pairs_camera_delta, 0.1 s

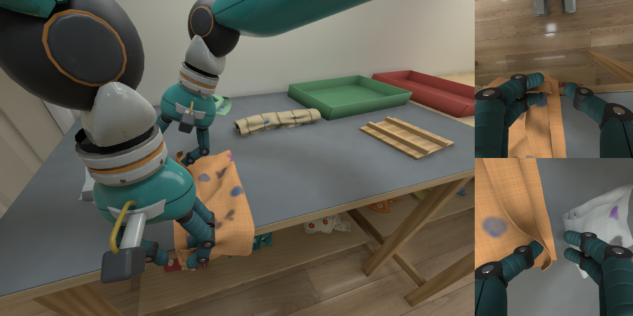R -126 3 383, -40 78 48, -90 -24 -37, 24, tips 0 -21 145, 12 19 147, -12 20 146. L -79 124 254, 7 81 58, -99 13 -7, 24, tips 0 21 146, 12 -20 147, -12 -20 146. Base. Head -15 38. Camera 275, 0 -79 -62

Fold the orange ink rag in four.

R: position x=-4 y=+4 z=-7 rotation rx=-1.6 ry=-2.8 rz=+3.5 grip=+1 thumb thumb_x=+0 thumb_y=+0 thumb_z=+0 index index_x=+0 index_y=+0 index_z=+0 middle middle_x=+0 middle_y=+0 middle_z=+0 | L: position x=-3 y=+4 z=-3 rotation rx=-1.0 ry=+1.8 rz=+0.2 grip=+1 thumb thumb_x=+0 thumb_y=+1 thumb_z=+0 index index_x=+0 index_y=-1 index_z=+0 middle middle_x=+0 middle_y=+0 middle_z=+0 | base forward=+0 left=+0 turn_left=+0.0
